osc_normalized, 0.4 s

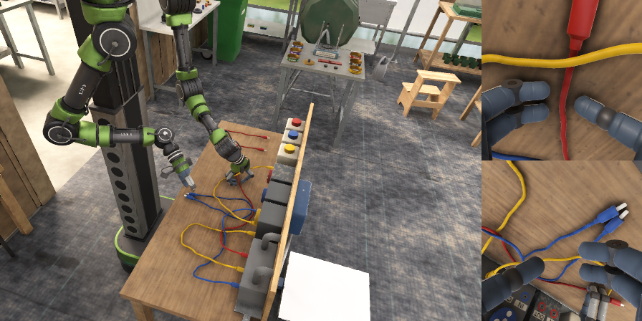R 300 -216 939, 36 0 -93, -68 69 -26, 30, tips 0 -24 130, 12 23 131, -12 23 131. L 453 -15 821, 1 -3 -100, 89 46 0, 22, tips 0 20 129, 12 -19 131, -12 -19 131. Base. Camera 650 -1029 1895, -14 73 -67, 96 26 8

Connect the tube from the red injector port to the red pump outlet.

[-0.002, 0.002, 0.001, 0.000, 0.000, 0.000, 0.53, 0.000, 0.000, 0.000, 0.000, 0.000, 0.000, 0.000, 0.000, 0.000, 0.000, 0.000, -0.015, 0.000, 0.000, 0.000, 0.89, 0.000, -0.036, 0.000, 0.000, 0.040, -0.002, 0.000, 0.041, 0.000, 0.000, 0.000, 0.000]
